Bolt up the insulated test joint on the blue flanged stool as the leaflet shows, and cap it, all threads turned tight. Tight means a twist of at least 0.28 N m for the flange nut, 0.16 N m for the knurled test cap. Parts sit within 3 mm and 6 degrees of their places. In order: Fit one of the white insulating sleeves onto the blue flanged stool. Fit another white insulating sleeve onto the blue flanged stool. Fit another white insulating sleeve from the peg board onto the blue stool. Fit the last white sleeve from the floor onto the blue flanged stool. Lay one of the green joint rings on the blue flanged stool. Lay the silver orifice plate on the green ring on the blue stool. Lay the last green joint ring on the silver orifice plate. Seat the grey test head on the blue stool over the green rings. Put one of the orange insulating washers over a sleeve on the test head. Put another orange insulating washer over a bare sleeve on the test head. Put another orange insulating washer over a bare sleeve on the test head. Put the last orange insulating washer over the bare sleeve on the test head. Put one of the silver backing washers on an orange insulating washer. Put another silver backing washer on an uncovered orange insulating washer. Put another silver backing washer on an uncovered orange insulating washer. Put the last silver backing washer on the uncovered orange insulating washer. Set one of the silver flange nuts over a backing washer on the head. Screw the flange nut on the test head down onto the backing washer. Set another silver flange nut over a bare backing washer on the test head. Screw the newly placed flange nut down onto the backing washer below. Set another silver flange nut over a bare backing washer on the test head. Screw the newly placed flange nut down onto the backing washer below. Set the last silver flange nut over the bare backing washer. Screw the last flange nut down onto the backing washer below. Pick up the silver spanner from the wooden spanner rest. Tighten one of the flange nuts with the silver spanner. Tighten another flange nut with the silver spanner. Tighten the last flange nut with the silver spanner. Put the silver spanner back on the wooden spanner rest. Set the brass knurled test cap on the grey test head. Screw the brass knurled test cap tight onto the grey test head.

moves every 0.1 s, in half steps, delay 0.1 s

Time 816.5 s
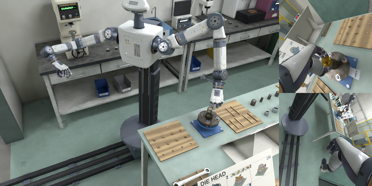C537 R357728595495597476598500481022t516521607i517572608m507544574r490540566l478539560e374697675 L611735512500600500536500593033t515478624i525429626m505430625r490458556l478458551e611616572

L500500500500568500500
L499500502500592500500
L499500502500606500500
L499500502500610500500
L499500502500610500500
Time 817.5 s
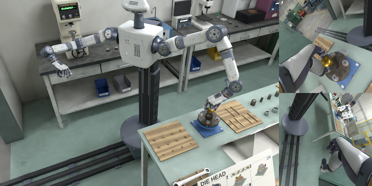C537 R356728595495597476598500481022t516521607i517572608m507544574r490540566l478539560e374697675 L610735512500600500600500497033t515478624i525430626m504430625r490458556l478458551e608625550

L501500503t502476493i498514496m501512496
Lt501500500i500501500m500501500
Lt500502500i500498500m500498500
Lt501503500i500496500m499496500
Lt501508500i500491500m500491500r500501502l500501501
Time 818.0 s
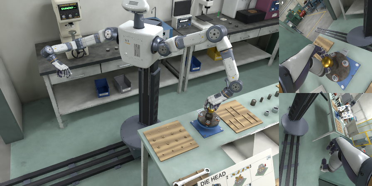C537 R356728595495597475598500481022t516521607i517572608m507544574r490540566l478539560e374697675 L610735512500600501600500497039t514481624i525427626m504427626r490458556l478458551e608625550

Li499492500m501491500r500503503l501503503
Lt500503500i499497500m502496500r500501506l500501504
Lt500499500m501501500r500500504l500501503
L498500499500478500500t500498500r500500503l500499504
L498500499500440500500m500501500r500500502l501501504
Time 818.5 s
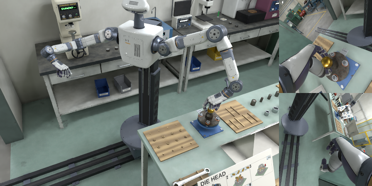C537 R356728595495597475598500481022t516521607i517572608m507544574r490540566l478539560e374697675 L610736512500600501600500502049t515486624i524421626m506421626r490460562l478460556e608625550

L500500500500406500500r500500502l501501504
L502498501498392499500r500500502
L501498503498390499500r500500502
L499498502500390500500r500500502
L499500502500402500500
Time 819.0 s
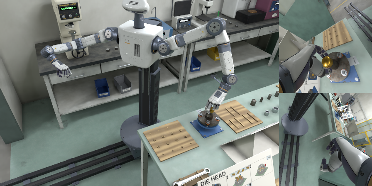C537 R357728595495597475598500480022t516521607i517572608m507544574r490540566l478539560e374697675 L610735512500600500571500570049t515485624i524421626m506421626r490460565l479461560e608619559

L500500500500426500500
L502500501500446500500
L503500499498454499500e522514564
L500500500498456499500
L499498502500458500500e546566617
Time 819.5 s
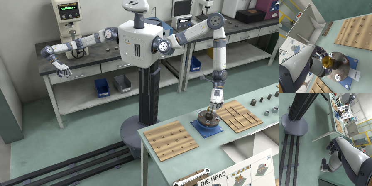C537 R356728595495597475598500480022t516521607i517572608m507544574r490540566l478539560e374697675 L611736512500600500518500598049t515485624i524421626m506421626r490460566l479461560e614619580

L497498501502460501500e547592624
L500500500500460500500e536596601
L500500500501462498500
L501500498501462498500e513560542
L501498498501458498500
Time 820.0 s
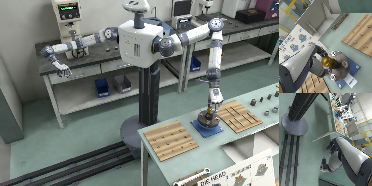C537 R357728595495597475598500480022t516521607i517572608m507544574r490540566l478539560e374697675 L610735512499600500484500599049t515485624i524421626m506421626r490460566l479461560e622639602

L500500500500436500500
L500500500500410500500
L501500498500394500500
L499500497501396498500t500495500i500506500m501506500
L499500497501430498500
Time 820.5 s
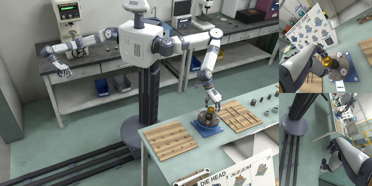C537 R357728595495597475598500481022t516521607i517572608m507544574r490540566l478539560e374697675 L611735512499600499423500564047t515484624i524423626m506423626r490460566l479461560e626657599

Lt500495500i500506500m500506500
L501500503503494499500t500496500i500506500m500506500
L501500503t500501500i500506500m500503500
Lt500492499i499506499m500505498
Lt502474493i498513496m499513495r500500498l500499498
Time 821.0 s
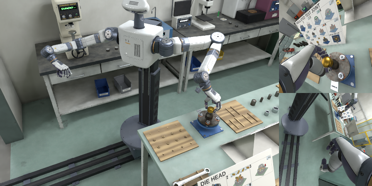C537 R357728595495597475598500480022t516521607i517572608m507544574r490540566l478539560e374697675 L611735512500600500415500553037t515481625i524429626m507429626r490460566l479461560e627658594

Lt504459484i497520493m499520491r500500497l501500497
L499500502500508500500t505456481i497523492m499521491r500500497l501500497
L499500502500542500500t505456481i497525492m499523491r500500497l501500497
L500500500500580500500r500500497
L499500502500604500500r500500497l500500498
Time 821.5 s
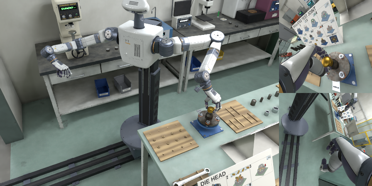C537 R357728595495597475598500481022t516521607i517572608m507544574r490540566l478539560e374697675 L611736512500600501431499573033t516478624i525429626m505430625r490460561l479461555e626654600

L499500502499606502500r500500497l500500498
L499500502499584502500
L499500502499558502500t504457481i496526491m500523490r500499498l500499498e486434482
L499500502500542500500
L499500502500538500500
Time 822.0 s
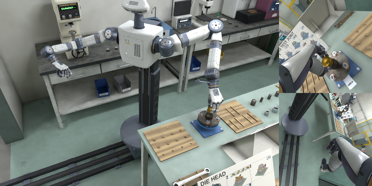C537 R357728595495597475598500481022t516521607i517572608m507544574r490540566l478539560e374697675 L611736512500600501488499599033t515477624i525429626m506429625r491459558l479460552e622637600

L499500502498538499500r499499499l500499499
L500500500498538499500
L500500500500542500500
L500500500500546500500r500499499l500499499e454432383
L500500500502548501500
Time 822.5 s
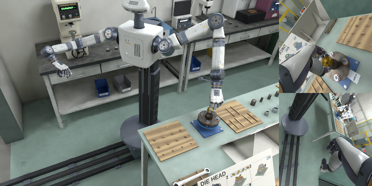C537 R356728595495597476598500480022t516521607i517572608m507544574r490540566l478539560e374697675 L611736512501600500522500597033t515478624i525429626m506430625r490458557l478459551e613618578

L499500502501548503500
L499500502499560502500
L499500502500582500500
L499500502500602500500
L499500502502610501500
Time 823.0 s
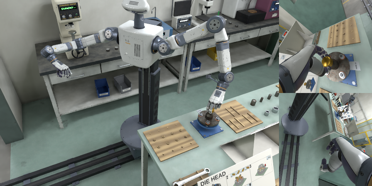C537 R357728595495597475598500480022t516521607i517572608m507544574r490540566l478539560e374697675 L611736512500600500574500568033t515478624i525430626m506430625r490458556l478458551e608618560

L499500502500610500500
L499500502500608500500
L499500502500586500500
L501500503502548501500
hold
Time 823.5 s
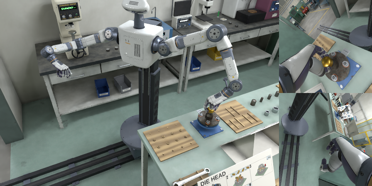C537 R356728595495597476598500481022t516521607i517572608m507544574r490540566l478539560e374697675 L610736512500600500600500498033t514478624i525430626m506430625r490458556l478458551e608625550

hold
hold
Lt503476494i497513497m500512496
Lt501500500i500501500m500501500
Lt500502500i500498500m500498500
Lt500503500i501496500m500496500
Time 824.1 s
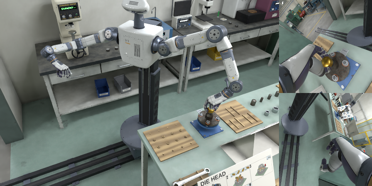C537 R356728595495597475598500481022t516521607i517572608m507544574r490540566l478539560e374697675 L610736512500600500600500497035t513479624i525429626m506429626r490458556l478458551e608625549

Lt501509499i500491499m500491499r500501502l500501501
L500500500t502507499i499492499m500491499r500503503l501503503
Lt501503500i499497500m500496500r500501506l500501504
Lm500501500r500500504l500501503
L498500499500478500500t500498501i499502500r500501503l500499504
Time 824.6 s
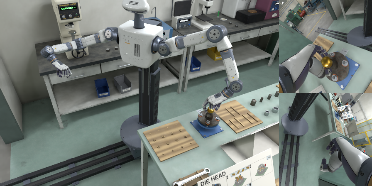C537 R357728595495597475598500481022t516521607i517572608m507544574r490540566l478539560e374697675 L611736512500600500600500497053t515487624i524420625m506419625r490460560l478460554e608625549

L498500499500438500500m501502500r500500502
L500500500500406500500r500500502l500500502
L502498501498392499500m500501500r500500502l500500501
L501498503500390500500r500500502
L500498500500390500500r500500502l501500501
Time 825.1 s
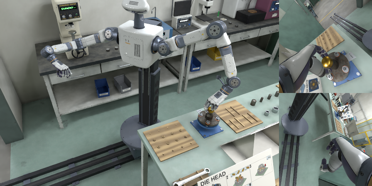C537 R357728595495597475598500480022t516521607i517572608m507544574r490540566l478539560e374697675 L610736512500600500583500556048t515485625i524422625m506421625r490460564l478460558e608619559

L500500500500404500500l501501502
L499500502500426500500l500501501
L501500503500444500500l500501501
L502500501499452497500
L501500498499452497500
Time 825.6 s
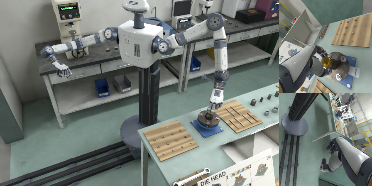C537 R356728595495597475598500480022t516521607i517572608m507544574r490540566l478539560e374697675 L611736512499600500529500596048t515485625i523422625m506422625r490460566l478461560e613618576

L499500502500456500500
L499500502502458501500e543592614
L500500500500458500500e532590591
L499498497498458499500
L499498497498458499500e512558539
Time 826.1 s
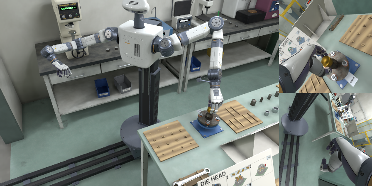C537 R357728595495597475598500480022t516521607i517572608m507544574r490540566l478539560e374697675 L610736512499600500495500600048t515485625i523422625m506422625r490460566l479461560e621634597

L500500500501444498500
L500500500503418499500
L501500498502398501500
L501500498500392500500t500499500i500501500m500501500
L501500498501416498500t500495500i500505500m500505500
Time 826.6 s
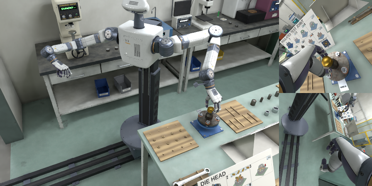C537 R357728595495597475598500481022t516521607i517572608m507544574r490540566l478539560e374697675 L611736512499600500434499575048t515485625i523422625m506422625r490460566l479461560e626655599

L499500497502456496500
Lt500495500i500504500m500505500
L499500502t500495500i500504500m500505500
Lt500501500i500504500m500505500
Lt500498500i500501500m500501500
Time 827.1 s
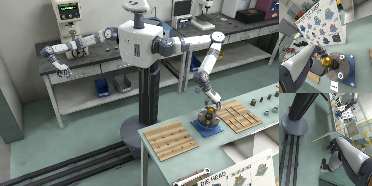C537 R356728595495597475598500481022t516521607i517572608m507544574r490540566l478539560e374697675 L611735512500600500415500553037t515480625i524427625m506428626r490460566l479461560e627657594

Lt501480495i499509498m500508497r500499498l500500498
Lt504462487i498516496m500516494r500500497l501500497
Lt505455480i498522493m499521491r500500497
Lt505457481r500500497l501499497
L501500498499526502500t505456480i497524492m499523490r500500497e496498527
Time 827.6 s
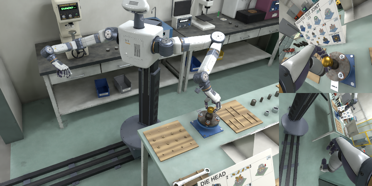C537 R356728595495597475598500481022t516521607i517572608m507544574r490540566l478539560e374697675 L610736512500600500415500553033t515477624i525428625m505429625r490460563l479461557e627657594

L501500498499566502500r500500497l500500498
L500500500499598502500r500500497l500500498
L500500500500608500500
L500500500500594500500r500499497l500499498
L500500500498570499500
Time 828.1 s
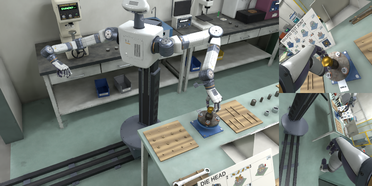C537 R357728595495597475598500481022t516521607i517572608m507544574r490540566l478539560e374697675 L611736512500600501464499593033t515477624i524429625m504430625r490460559l479460553e623644603

L500500500497550501500
L500500500499542502500m501522491r499499499l500499499e484432450
L500500500500542500500
L500498500500544500500
L498498499500546500500r500498499l500500499e454416383
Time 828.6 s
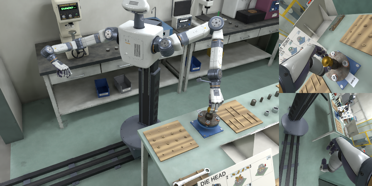C537 R357728595495597475598500481022t516521607i517572608m507544574r490540566l478539560e374697675 L611736512500600500502500600033t515477624i525429625m506429625r490459557l478459552e620630594

L498500499500548500500
L497500501500552500500
L497500501499558502500
L497500501499576502500
L497500501500596500500
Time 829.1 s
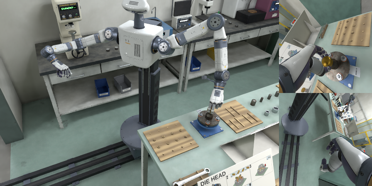C537 R357728595495597475598500481022t516521607i517572608m507544574r490540566l478539560e374697675 L611736512500600499548501588033t515477624i525429625m506429625r490457556l478459551e610617567

L497500501502608501500
L497500501502610501500
L496500503502608501500
L498500504500600500500
L498500504500564500500
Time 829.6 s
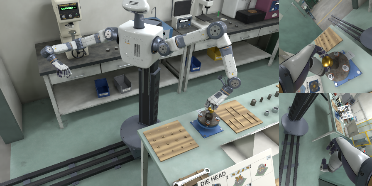C537 R357728595495597476598500481022t516521607i517572608m507544574r490540566l478539560e374697675 L611736512500600500599500516033t514477624i525429625m506429625r490457556l478459551e609625552

hold
hold
Lt507457482i496523493m499522491
Lt503478494i498511497m500511496
Lt500501500i501500500m501500500
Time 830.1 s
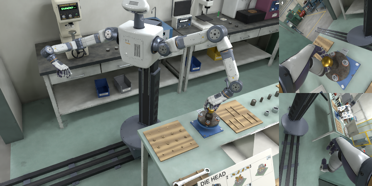C537 R357728595495597475598500480022t516521607i517572608m507544574r490540566l478539560e374697675 L611736512500600500600500497033t513478624i524429625m506429625r490457556l478459551e609626550

Lt500502500i501498500m500498500
Lt501503500i500496500m500496500
Lt501509499i500490500m500491500r500502502l500501502
Lt502508499i499493500m500491499r500501504l500501503
L501498498500500500500t501504500i499498500m500497500r500503504l501503504
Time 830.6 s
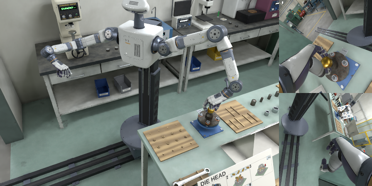C537 R357728595495597475598500481022t516521607i517572608m507544574r490540566l478539560e374697675 L611736512500600500600500497049t514485624i525421625m506422625r490458557l478459552e609626551

Lt501499500m500501500r500501506l501501505
L500500500500474500500m500503500r500500504
L498500499500434500500t500498500r500500504l500499503
L500500500500402500500l500500502
L502498501500392500500r500500502
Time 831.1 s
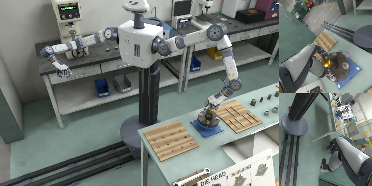C537 R357728595495597475598500481022t516521607i517572608m507544574r490540566l478539560e374697675 L610736512500600500594500533049t515485624i524421625m506422625r490460565l478461558e609622555

L501498503500390500500l501500501
L500498500500390500500r500500501
L500500500498402499500
L499500502498424499500
L499500502500440500500
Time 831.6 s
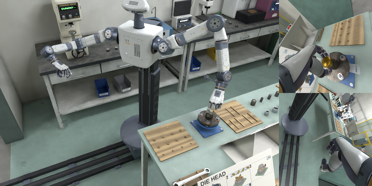C537 R356728595495597475598500480022t516521607i517572608m507544574r490540566l478539560e374697675 L610736512500600500539500592049t515485624i524421625m506422625r490460566l479461559e611617571

L501500498500446500500
L500500500500448500500
L499500502500452500500e547588624
L498500504500452500500e537594604
L500498500501452498500
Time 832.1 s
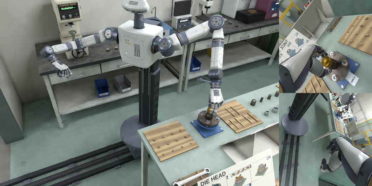C537 R357728595495597475598500480022t516521607i517572608m507544574r490540566l478539560e374697675 L610736512499600500496500600049t515485624i524421625m506422625r490460566l479461559e621632596

L502498496501450498500e517570548
L502500496501432498500
L501502498501410498500
L500500500500394500500
L500498500501396498500t500495500i500505500m500504500
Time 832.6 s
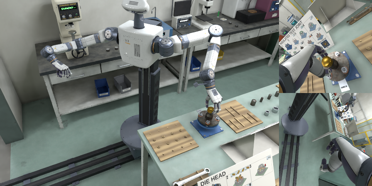C537 R357728595495597475598500481022t516521607i517572608m507544574r490540566l478539560e374697675 L610736512499600500437500578049t515485624i524421625m506422625r490460566l479461559e625653601

L499500497501426498500
L499500497t500495500i500505500m500504500
Lt500497500i500505500m500504500
Lt500501500i500504500m500504500
Li500499500m500504500
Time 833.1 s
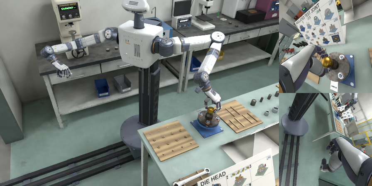C537 R356728595495597475598500481022t516521607i517572608m507544574r490540566l478539560e374697675 L611736512500600500416500554038t515481624i524428625m506427625r490460566l479461559e627657594

Lt501494499i499503499m500502499
Lt502475494i498512497m500510496r500500498l500500498
Lt503467490i498517496m499514495r500500497
Lt503469491r500500497l501500497
L500500500500504500500i498517496m500515495r500500497
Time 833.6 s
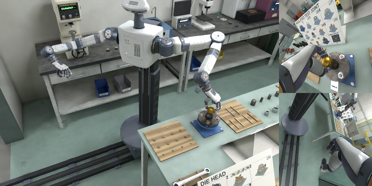C537 R356728595495597475598500481022t516521607i517572608m507544574r490540566l478539560e374697675 L610736512500600500416500554034t515478624i524428625m506429624r490460564l479461557e627656594

L500500500500536500500m500515495r500500497l501500498
L500502500500576500500t503469490r500500497l500500498
L499502502500602500500t504467488i498518495m500516494r500500497l500500498
L499500502500608500500t504463486i498520494m500517493l500500498
L500500500499590502500t504459483i497523493m500520492r500499497l500499498
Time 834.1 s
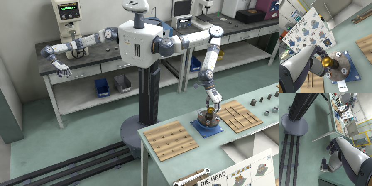C537 R357728595495597475598500480022t516521607i517572608m507544574r490540566l478539560e374697675 L611736512500600501460499592033t515477624i524429625m506429625r490460559l479460554e624646602

L498500499499568502500t504458482i497524492m499521491l500499498e483428474
L497500501497552501500
L499500502498548499500r499499499l500499499
L500500500500550500500t505464486i497520494m500518493r499499499l500499499
L501500498500554500500i497521494e455412376
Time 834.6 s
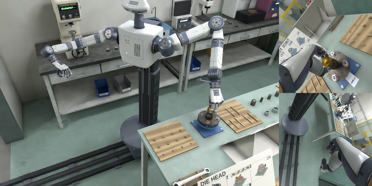C537 R357728595495597475598500480022t516521607i517572608m507544574r490540566l478539560e374697675 L611736512500600500509500600033t514477624i525429625m505429625r490458556l478459551e618625588

L498500499500556500500t505460483i497523493m500520492r500498499
L497500501500560500500t504457482m500520492
L497500501501572503500t504461484i497522493m500519492
L499500502499590502500t503469489i497517495m500515494
L497500501500604500500t503470490m500515495
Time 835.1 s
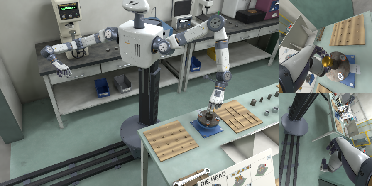C537 R357728595495597475598500481022t516521607i517572608m507544574r490540566l478539560e374697675 L611736512500600500562500579033t514478624i525429625m506430625r490457556l478458551e610618565

L497500501500610500500t504467489i497518495m500516494
L499500502502610501500t505463486i497520494m500518493
L499500502502610501500t505459483i497522493m499520492
L499500502502582501500t506457481i497524492m499521491
L501500503500542500500
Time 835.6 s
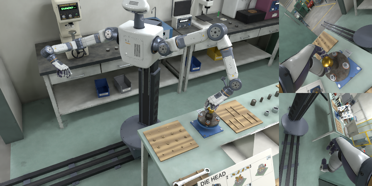C537 R357728595495597476598500481022t516521607i517572608m507544574r490540566l478539560e374697675 L610736512500600500600500508033t514478624i524429625m505430625r490457556l478458551e609624554

L501500503500512500500
L500500504t504465487i497520494m501517494
Lm501516494
Lt503473492i498515496m500513496
Lt501492499i500504499m499504499
Lt500501500i501499500m499499500
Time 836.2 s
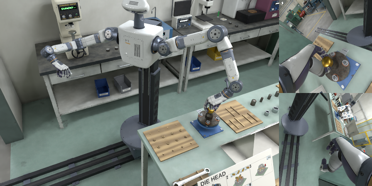C537 R356728595495597475598500480022t516521607i517572608m507544574r490540566l478539560e374697675 L610736512500600500600500497034t514479624i524429625m505429625r490457556l478458551e609626551

Lt501503500i500497500m500497500
Lt501505500i500495500m500495500
Lt501507500i500492500m501492500r500501502l500501501
Lt501505500i500496500m501493500r500502506l501502505
Lt500501500m501498500r500502504l500501504
